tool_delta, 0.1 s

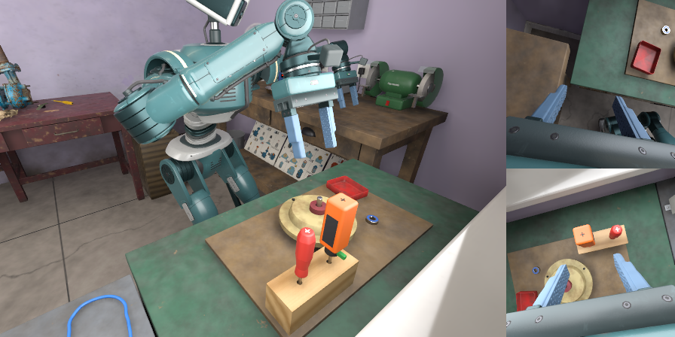R 113 191 438, 23 92 -32, -81 0 -58, 70. L 377 269 1034, 26 89 -37, -80 -1 -59, 72. Base. Camera 1272, 0 48 88, 100 -1 0

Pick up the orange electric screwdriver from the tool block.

R500500500 L501528504492500507500 B500500500
